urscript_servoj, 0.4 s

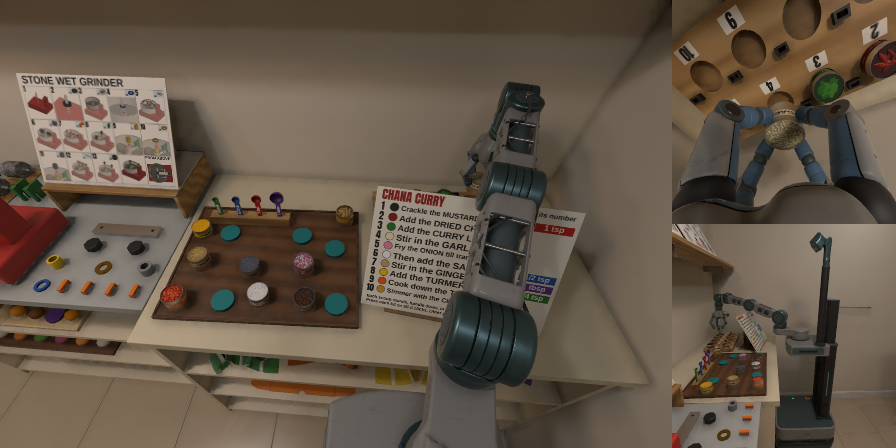R joints 13 3 63 25 -2 85 -37, 768 -196 978, 12 -3 -99, 92 38 10, 46, tips 0 -32 157, 33 0 157, 0 33 157, -31 0 157. Torso joints 595. Base. Head 5 48. Camera 19 170 1566, 67 6 -74, 9 -100 0
servoj([0.2281, 0.0598, 1.1061, 0.4307, -0.0310, 1.4770, -0.6495])
rq_move(182)
set_thumb([0.000, -0.032, 0.157])
set_index([0.033, 0.000, 0.157])
set_middle([0.000, 0.033, 0.157])
set_ring([-0.031, 0.000, 0.157])
set_torso([0.595])
set_base([0.000, 0.000, 0.0000])
set_head([0.0887, 0.8369])

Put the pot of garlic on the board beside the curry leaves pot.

servoj([0.2890, -0.0084, 1.0796, 0.6006, -0.0132, 1.3260, -0.6378])
rq_move(206)
set_thumb([0.000, -0.018, 0.152])
set_index([0.012, 0.000, 0.148])
set_middle([0.000, 0.011, 0.148])
set_ring([-0.010, 0.000, 0.148])
set_base([0.000, 0.000, 0.0003])
set_head([0.0867, 0.8362])
